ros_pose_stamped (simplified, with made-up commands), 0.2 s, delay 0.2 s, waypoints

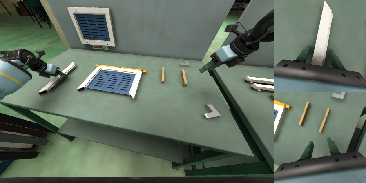R 580 -326 163, 40 15 -91, 35 -93 0, 46. L 717 518 19, 50 -7 -86, -12 -99 0, 63. Base. Head 0 47. Camera 212 0 402, 68 0 -73, 0 -100 0
right_pose: {position: {x: 0.5803, y: -0.3265, z: 0.1628}, orientation: {x: -0.960, y: -0.176, z: -0.214, w: 0.040}}
right_gripper: {position: 0.0463}
left_pose: {position: {x: 0.7170, y: 0.5185, z: 0.0192}, orientation: {x: 0.964, y: -0.059, z: 0.260, w: 0.018}}
left_gripper: {position: 0.0634}
base: {forward: 0.0000, left: 0.0000, turn_left: 0.000}
head: {pan: -0.001, tilt: 0.820}

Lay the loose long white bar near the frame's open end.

right_pose: {position: {x: 0.5802, y: -0.3258, z: 0.1626}, orientation: {x: -0.960, y: -0.176, z: -0.214, w: 0.040}}
left_pose: {position: {x: 0.7170, y: 0.5185, z: 0.0182}, orientation: {x: 0.965, y: -0.060, z: 0.256, w: 0.014}}
base: {forward: 0.0005, left: -0.0003, turn_left: 0.000}
